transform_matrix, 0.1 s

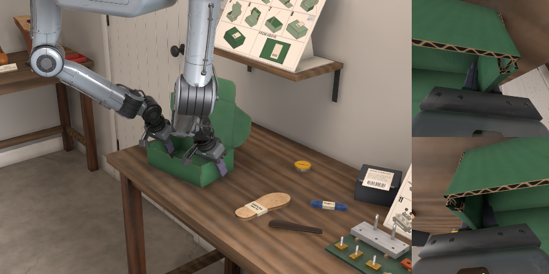R 299 -129 27, 42 -14 -89, 19 98 -7, 16. L 343 114 28, 46 0 -89, 13 99 7, 17. Base. Camera -1021 -898 850, 77 48 -42, 53 -85 0
right matrix: -0.885 0.192 0.424 0.299 0.143 0.979 -0.145 -0.129 -0.443 -0.067 -0.894 0.027; gripper: 0.016
left matrix: -0.876 0.133 0.464 0.343 0.151 0.988 0.001 0.114 -0.458 0.071 -0.886 0.028; gripper: 0.017
base: 0.000 0.000 0.000

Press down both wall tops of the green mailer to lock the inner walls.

right matrix: -0.879 0.209 0.427 0.299 0.146 0.974 -0.176 -0.128 -0.453 -0.092 -0.887 0.015; gripper: 0.012
left matrix: -0.876 0.115 0.468 0.342 0.148 0.988 0.034 0.114 -0.459 0.099 -0.883 0.015; gripper: 0.011
